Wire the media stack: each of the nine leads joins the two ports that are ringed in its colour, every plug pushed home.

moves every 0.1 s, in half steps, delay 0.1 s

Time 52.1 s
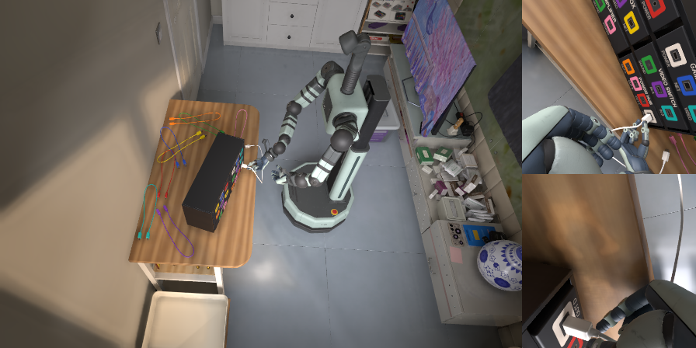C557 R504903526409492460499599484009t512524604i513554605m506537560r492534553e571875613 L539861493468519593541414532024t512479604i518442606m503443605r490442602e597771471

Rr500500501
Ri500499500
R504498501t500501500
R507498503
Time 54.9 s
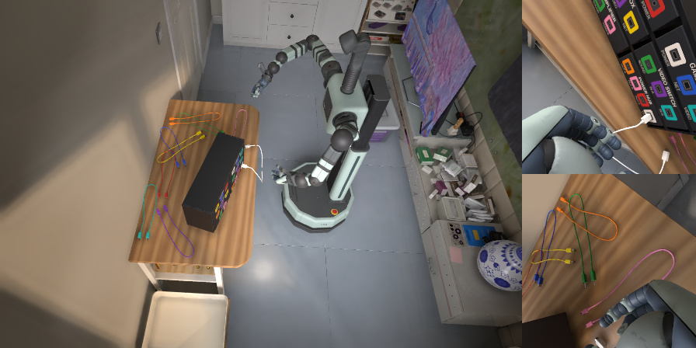C557 R513860629470507405453586522012t512522604i513557605m506536562r492534555e601821700 L539861494468519593541414532024t512479604i518442606m503443605r490442602e597771470

R574496578516486493500
R564498560513490494500
R547500543509494495500
R531500525506496496500
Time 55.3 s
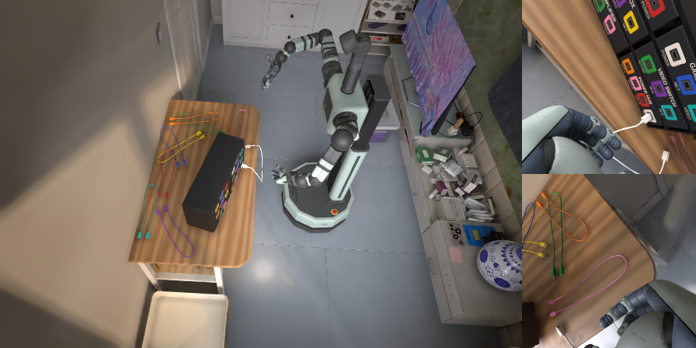C557 R526860642477517404455585526012t512522604i513557605m506536562r492534555e613815701 L539861494468519593541414532024t512479604i518442606m503443605r490442602e597771470

R515500510
R506500502
hold
R502498501
hold
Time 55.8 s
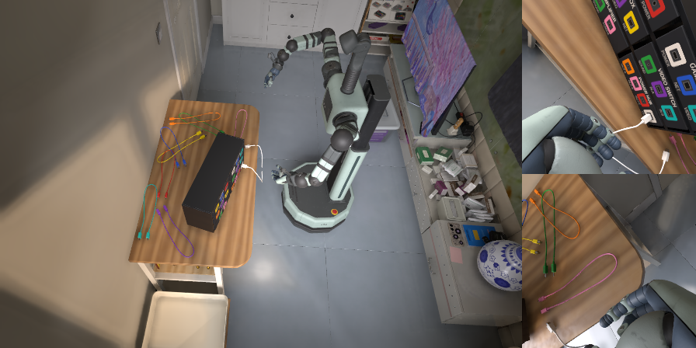C557 R529861644478519404456585527012t512522604i513557605m506536562r492534555e617814701 L539861494468519593541414532024t512479604i518442606m503443605r490442602e597771470

B500505500
B501514501
B502525501
B502534501
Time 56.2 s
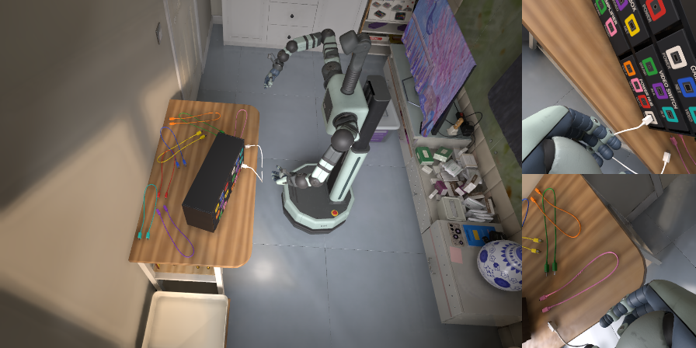C557 R529861641478519404456586527012t512522604i513557605m506536562r492534555e617814699 L539860491467520592541415532024t512479604i518442606m503443605r490442602e597771468

B502542501
B503550502
B503556502
B503562502
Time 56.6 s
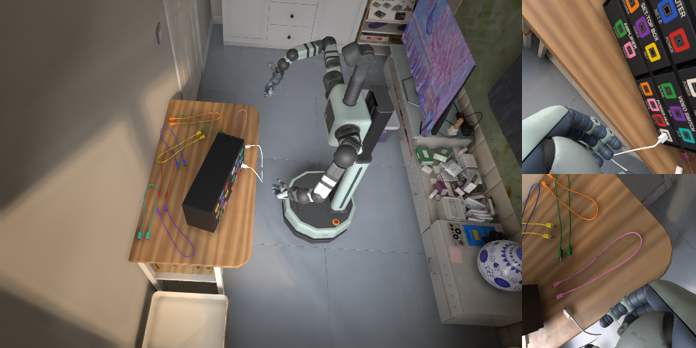C557 R529860620479519404456585527012t512522604i513557605m506536562r492534555e616814681 L540861470467519592540414532024t512479604i518442606m503443605r490442602e598771450

B503564502
B504566503
B504567503
B504567502
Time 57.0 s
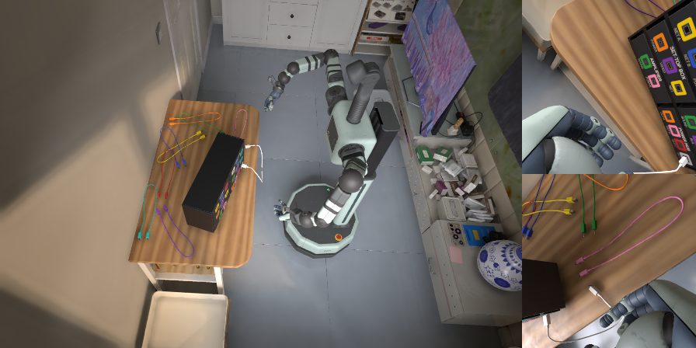C557 R529861587480519404455585527012t512522604i513557605m506536562r492534555e616814645 L541861436466519592540414533024t512479604i518442606m503443605r490442602e599771414

B503563502
B503559502
B503553502
B503547502
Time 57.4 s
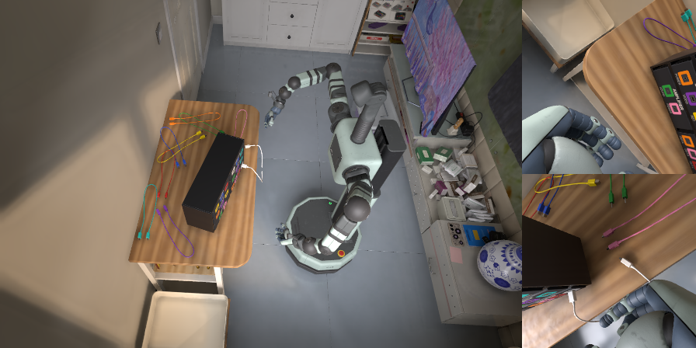C557 R529860562480520404455585527012t512522604i513557605m506536562r492534555e616814624 L542861412466519592540414532024t512479604i518442606m503443605r490442602e600771393

B502539502
B502530501
B501521501
B501511500
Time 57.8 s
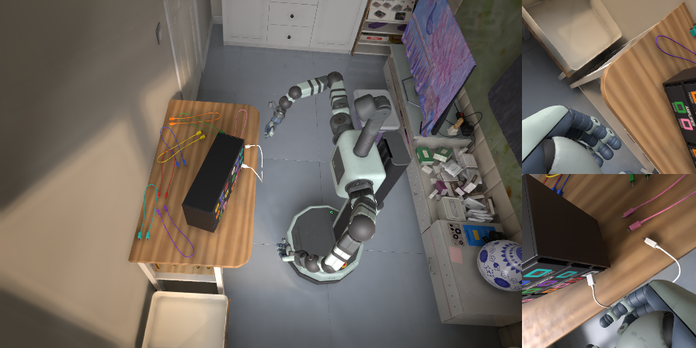C557 R529860545481520404455585527012t512522604i513557605m506536562r492534555e616814607 L543861395465519592540414533024t512479604i518442606m503443605r490442602e601771375

hold
hold
hold
hold
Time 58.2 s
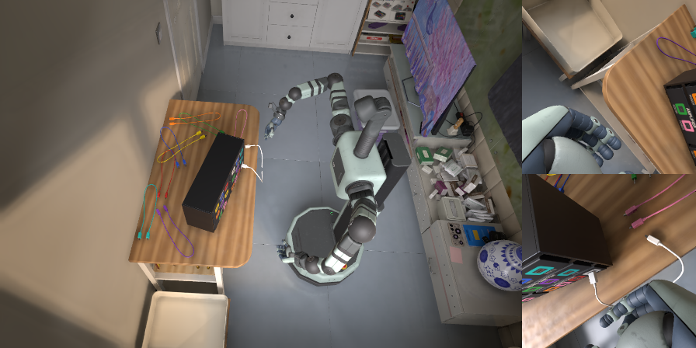C557 R529861545481519404455586526012t512522604i513557605m506536562r492534555e616814604 L542861395465519592540414533024t512479604i518442606m503443605r490442602e601771373

L502500494500498500500
hold
hold
hold
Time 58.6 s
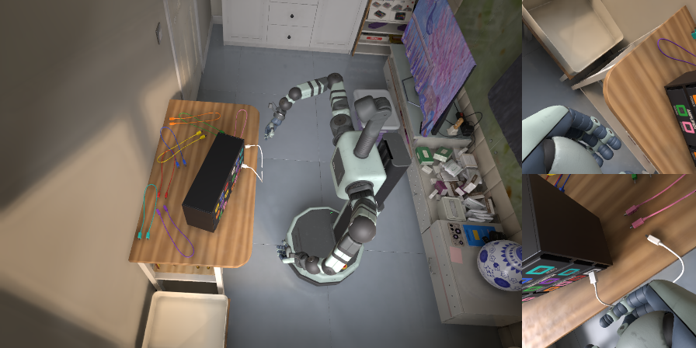C557 R529860544481519404455585526012t512522604i513557605m506536562r492534555e616814604 L542861394465519592539414533024t512479604i518442606m503443605r490442602e601771373

R500506506506502502500
R496512511511506504500
R491522516520510508500
R488530523530514512500
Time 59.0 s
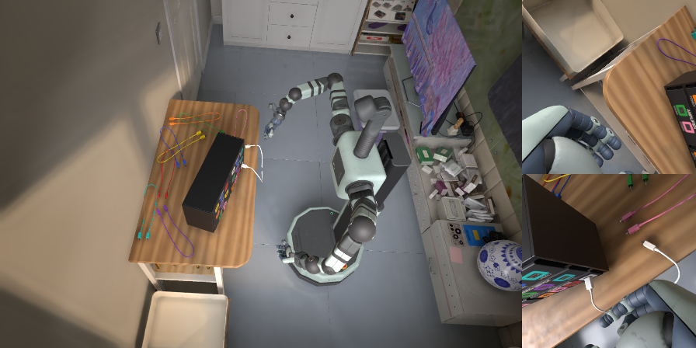C557 R528863546477525406454583533012t512522604i513557605m506536562r492534555e616814604 L542861394465519591539414533024t512479604i518442606m503443605r490442602e601771373

R484538530535518514500
R481544537541522516500
R479548537545524518500
R479548537545524518500
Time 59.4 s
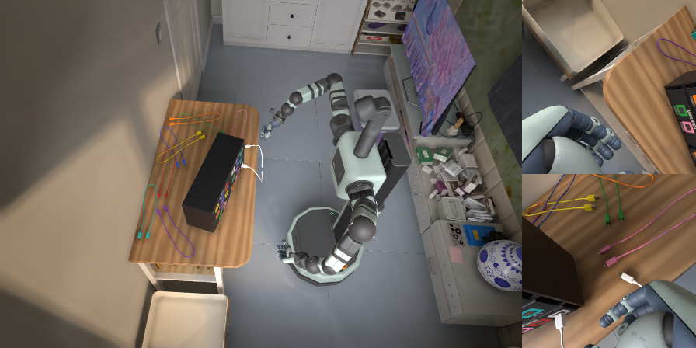C557 R523872554461546420453564560012t513522604i513557605m506536562r492534555e615814604 L542861394465519591539414533024t512479604i518442606m503443605r490442602e601771373

R477548536545522518500
R477552536545522516500
R477558536545524518500
R479564535543522517500
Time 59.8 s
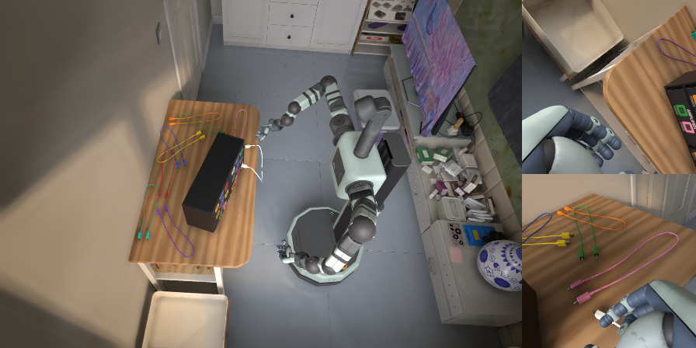C557 R517884562442562447458534584012t513522604i513557605m506536562r492534555e608818603 L542861394465519591539414533024t512479604i518442606m503443605r490442602e601771373

R483564532539520516500
R485558526533518513500
R492542520524514510500
R495528513515510506500
